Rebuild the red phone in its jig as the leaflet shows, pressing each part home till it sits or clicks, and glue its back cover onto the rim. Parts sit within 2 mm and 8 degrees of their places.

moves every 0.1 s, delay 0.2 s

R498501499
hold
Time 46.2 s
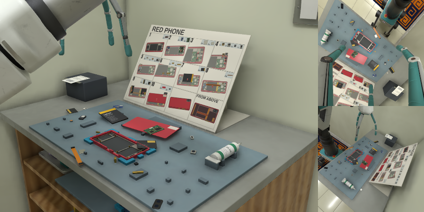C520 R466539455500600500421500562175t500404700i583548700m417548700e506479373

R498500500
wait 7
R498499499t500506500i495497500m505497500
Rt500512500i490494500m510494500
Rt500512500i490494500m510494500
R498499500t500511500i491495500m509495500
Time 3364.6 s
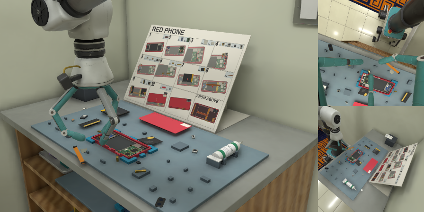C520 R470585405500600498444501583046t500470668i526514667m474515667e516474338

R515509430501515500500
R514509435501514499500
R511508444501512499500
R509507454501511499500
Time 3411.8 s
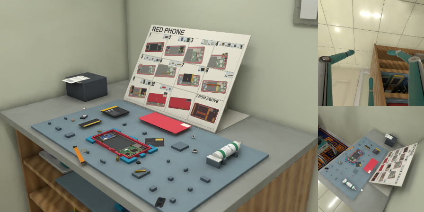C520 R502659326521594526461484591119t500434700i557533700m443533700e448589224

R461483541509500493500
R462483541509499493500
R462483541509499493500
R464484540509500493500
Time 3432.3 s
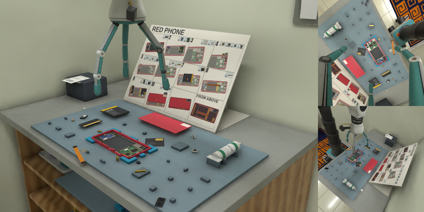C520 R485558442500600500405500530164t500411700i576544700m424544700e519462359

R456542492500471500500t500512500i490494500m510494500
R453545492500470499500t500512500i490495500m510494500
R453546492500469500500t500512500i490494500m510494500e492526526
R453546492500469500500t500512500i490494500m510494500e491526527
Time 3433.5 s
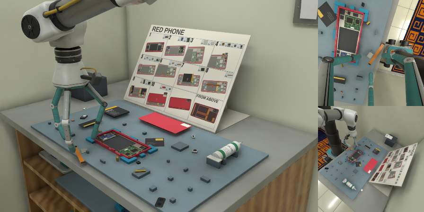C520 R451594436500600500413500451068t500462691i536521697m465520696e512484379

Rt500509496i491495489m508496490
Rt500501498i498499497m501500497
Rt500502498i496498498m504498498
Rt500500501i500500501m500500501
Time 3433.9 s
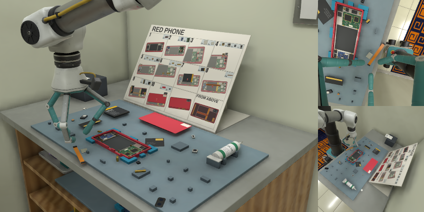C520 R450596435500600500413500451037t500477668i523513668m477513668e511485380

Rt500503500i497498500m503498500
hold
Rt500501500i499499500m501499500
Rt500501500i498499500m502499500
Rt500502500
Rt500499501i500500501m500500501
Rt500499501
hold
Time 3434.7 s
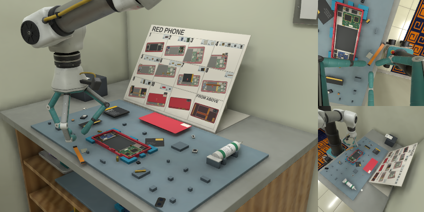C520 R450596435500600500413500451027t500480666i517510667m482510667e511485379

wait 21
R498503499
R498507499
R498510499
R499510500
R499508500
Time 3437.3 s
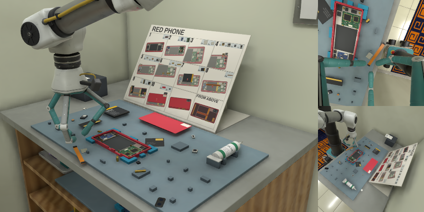C520 R450597435500600500413500451030t500479667i518510668m481511668e511486379

hold
hold
hold
hold
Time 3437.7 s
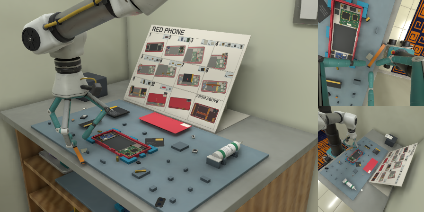C520 R450599436500600500413500451030t500479667i518510668m481511668e511487380

hold
hold
hold
hold
hold
R499501499
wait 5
R498501500500496500500i499500500m501500500
R498501501500490500500t500503499i496498498m503498498
R498500501500481500500t500502500i498499500m502499500
R497500502500473500500t500501499i498499499m502499499
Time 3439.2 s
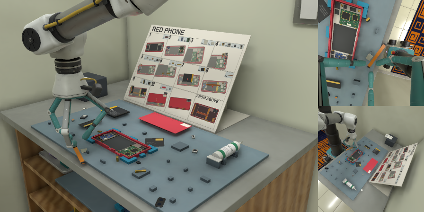C520 R450599435500600500414500449029t500479667i518510668m482511668e511487379

R497500502500467500500t500502499i498499499m503499499
R497500503500464500500t500501500i499499500m501500500e500489511
R497500502500463499500t500502500i498499500m502499500e500493507
R496500502500463499500t500500501i501500501m500500501
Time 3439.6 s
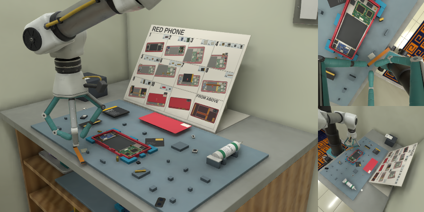C520 R450599436500600500433500425022t500482666i514508666m485509666e511485382

R496501502500463499500t500501500i498499500m502499500e499499504
R496501502500463500500t500500501i501501501m499500501e500498502
R497501503500463500500e500499501
R497500502500463500500e500501499
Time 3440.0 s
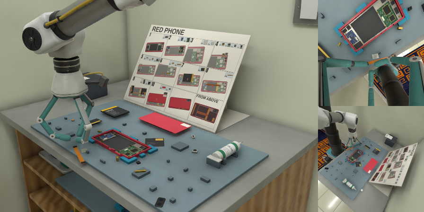C520 R449599437500600500470500404020t500483667i514508667m486508667e510483385

R497500502500464500500
R496500502500465500500e499496505
R497500502500469500500
R497501502500474500500
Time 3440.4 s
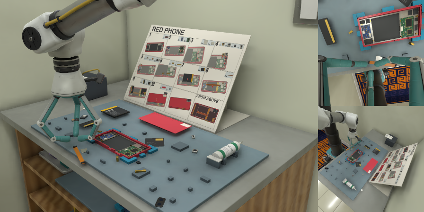C520 R449599438500600500512500401022t500483668i515509668m485509667e510483386

R498500501500482499500
R498501500500488500500
R498501500500493500500
R498501500
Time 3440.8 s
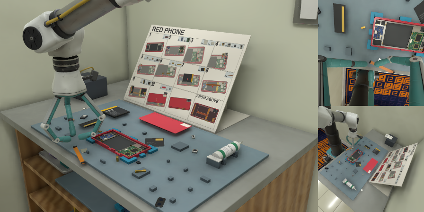C520 R448599439500600500540500408022t500483668i515509668m485509667e510481389

hold
hold
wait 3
R499505500502500501500e502505491
R499510499504500502500e502513483
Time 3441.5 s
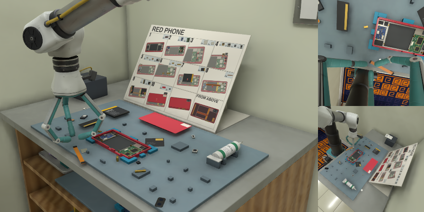C520 R448599439500600500544500410022t500483668i515509668m485509667e509480389

R499515498505500502500e502519478
R499515498e501519479
R498514499503501501500e499515486
R498511501
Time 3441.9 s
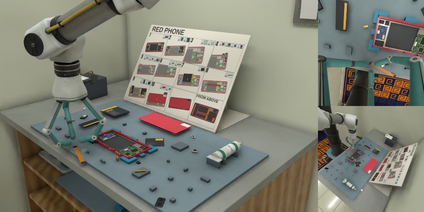C520 R448602439498600504544505410022t500483668i515509668m485509667e510484386

R498508500
R499505500
hold
hold
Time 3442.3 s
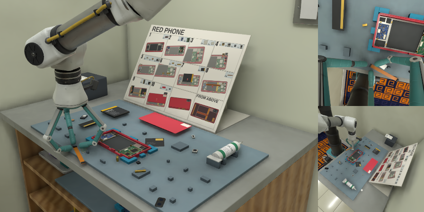C520 R448605439497600506543507410022t500483668i515509668m485509667e509488382

hold
Rt500505500i496497500m504498500
hold
Rt500505500i496497500m504498500
Rt500505500i495498500m504497500
Rt500505500i495498500m504497500
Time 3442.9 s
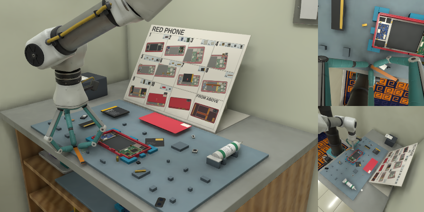C520 R448606439497600506543507410014t500487668i512507668m488507667e509488382

Rt500505500i499500500m501500500
Rt500501500i498499499m502500499
Rt500502498i495497497m505498497
Rt500503497i493496496m507496496
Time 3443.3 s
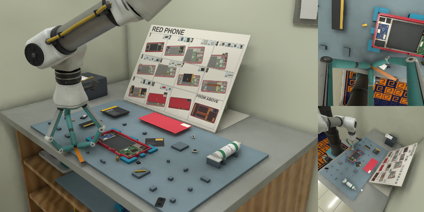C520 R448605439497600506543507410008t500492668i510505669m489506669e509488382

Ri493497496
Ri494497496m506497496
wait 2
R498499500
R498498500
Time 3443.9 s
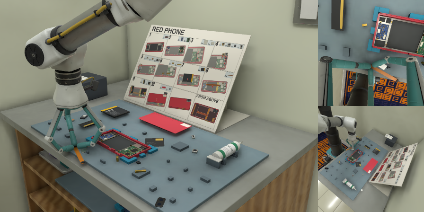C520 R448605439497600506543507410007t500493666i510505668m489505668e509488382

R498495500
R499493499
R499491499
R499491499
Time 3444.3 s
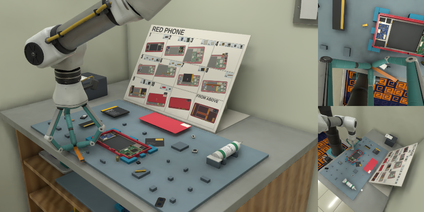C520 R448605439497600506543507410007t500493666i510504668m489505668e509488382

R498492500
R498494500
R498496500
hold
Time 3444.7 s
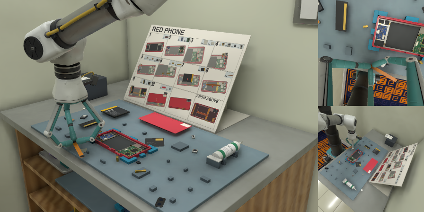C520 R448602439497600506543507410007t500493666i510504668m489505668e510486382

hold
hold
R502495503
R505490506500501500500
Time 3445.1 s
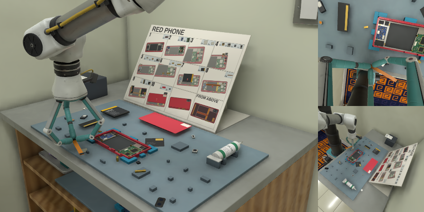C520 R448600439497600506543507410007t500493666i510504668m489505668e510485382

R509489507499507500500
R510493506499513500500
R510497505499518500500
R510499505499520500500
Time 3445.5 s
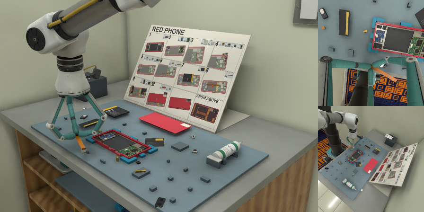C520 R450598441497600506540506408007t500493666i510504668m489505668e511483382

R509500504498521500500
R509500504498521500500
R509501504499521500500
R509501504499521500500
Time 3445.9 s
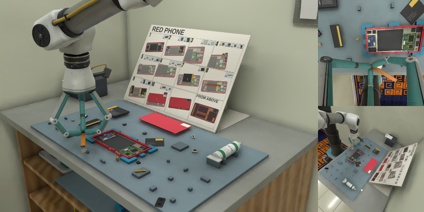C520 R454597442498600505518505402007t500493666i510504668m489505668e512484380

R509501504499521500500
R510500505499521500500
R510501504499521499500
R509501504499520499500
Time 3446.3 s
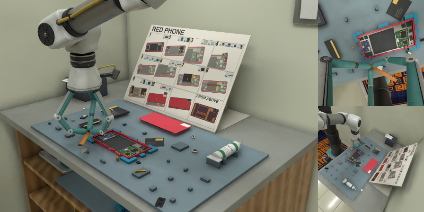C520 R457597444499600504493504400007t500493666i510504668m489505668e512485379

R509501503499520499500
R509500504499520500500t500503498i494498497m506499497
R510500504499521500500
R509500504499521500500
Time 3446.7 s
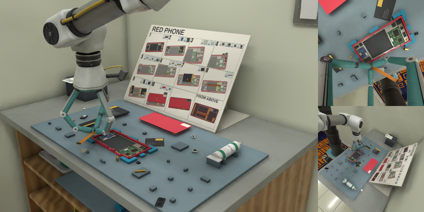C520 R461597445500600503470502405007t500493666i510504668m489505668e511486377

R509501504499521499500
R509501504499521499500
R509501504499521499500
R509500505500521499500
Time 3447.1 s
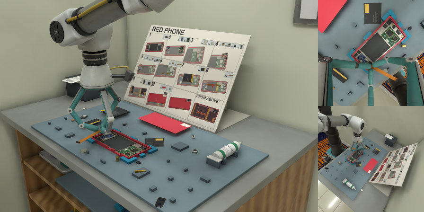C520 R465597447501600501448501415007t500494666i510505668m489505668e511487376

R509500504500521499500
R510500504500520499500
R510501504499520499500
R510501504499520499500
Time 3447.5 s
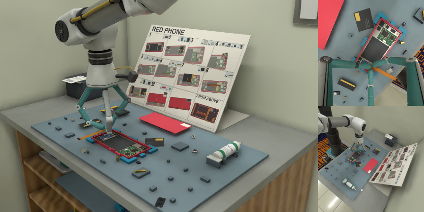C520 R468597448502600501429502430007t500494666i510505668m489505668e511489376

R509500505499521499500
R509500504500521499500
R509500504500521499500e500500501
R509501503500521499500
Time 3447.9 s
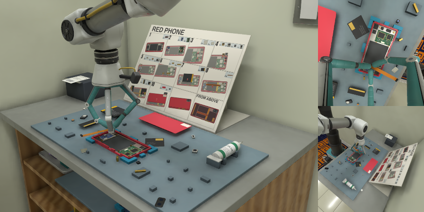C520 R472597450502600499414502448007t500494666i510505668m489505668e511490375

R510501504500521499500
R509500504500521499500
R509500504500521499500
R509500504500520499500
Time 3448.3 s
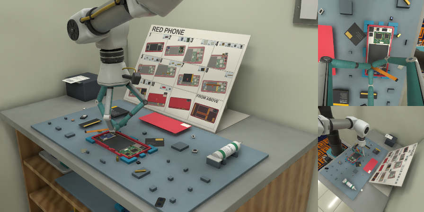C520 R476597451503600499405502470007t500494666i510505668m489505668e511490375

R510501504499520498500
R509500505500520498500
R509501504500521498500
R509500504500521499500
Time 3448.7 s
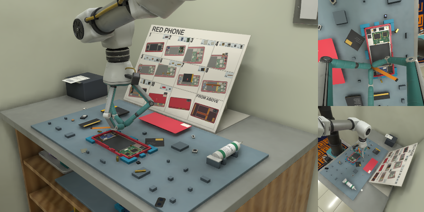C520 R479597452504600497400504494007t500494666i510505668m489505668e510492375

R509500504500521499500t500502500m507498497
R509500504500521499500
R510501504500521498500
R510501504500521498500
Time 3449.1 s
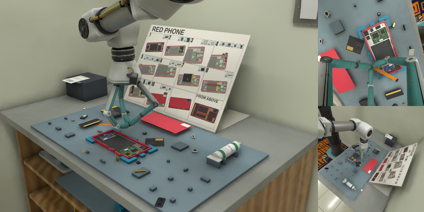C520 R483597454504600496402505518007t500494666i510505668m489505668e510493375

R509501504500520498500
R509500505500520498500
R509500504500520498500e498501506
R510500504500521498500e498501506
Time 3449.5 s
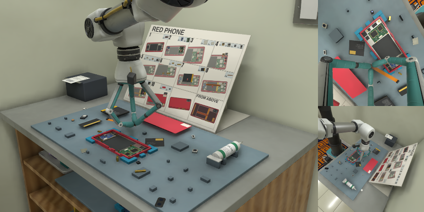C520 R486597455505600495409507541007t500494666i510504668m489505668e509494375

R509500504501520498500e498502505
R508501504501519498500e498503505
R506505502500516498500
R505508502500512498500
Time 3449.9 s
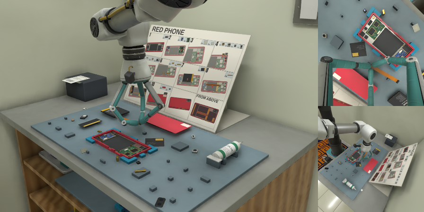C520 R490597457506600494421508561007t500494666i510504668m489505668e508495376

R502511501500507499500
R500512500
R499509500
hold
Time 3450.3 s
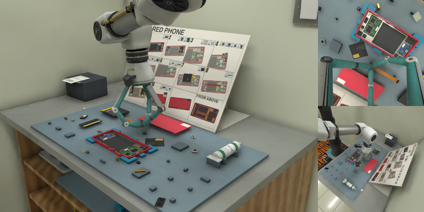C520 R492600458507600493430509571007t500494666i510504668m489505668e508496377

hold
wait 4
R498503499
R498505499
R498507499
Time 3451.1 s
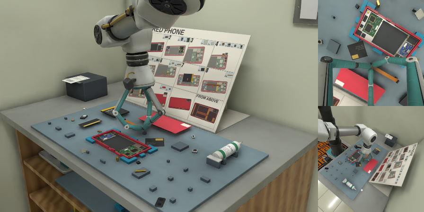C520 R492601458506600494430509571007t500494666i510504668m489505668e507497377

R499506500
hold
Ri495499498m505499498
R498501499t500501499i498500499m502500499
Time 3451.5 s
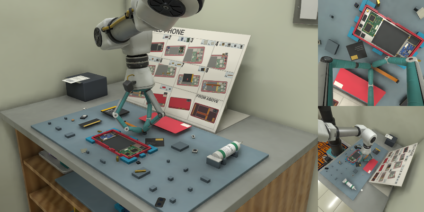C520 R492603458506600494430509571007t500494666i510504668m489505668e507498378

Rt500499500i501500500m499500500
Rt500498500i501500500m499501500
Rt500497500i502501500m498501500
R499500500t500494501i502502500m498502500
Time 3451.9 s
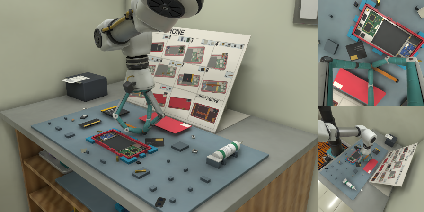C520 R492604458506600494430509571007t500494666i510505668m489505668e506498378

Rm499501500
hold
Rt500499500i500501499m501500499
hold
